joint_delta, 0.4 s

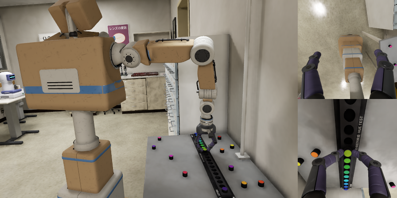R joints 20 95 -85 98 -17 0 -14, 151 -584 34, 13 4 -99, -26 97 0, 16, tips 0 -15 145, 0 17 146. L joints 120 -7 -112 73 -74 35 -101, 407 48 330, 0 0 -100, 0 -100 0, 126, tips 0 75 146, 0 -74 147. Torso joints 627. Base. Camera -816 -608 523, 93 29 -22, 29 -96 -6

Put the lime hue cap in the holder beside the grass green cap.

R516479528488425487505485t500509497i500485495 B500500500
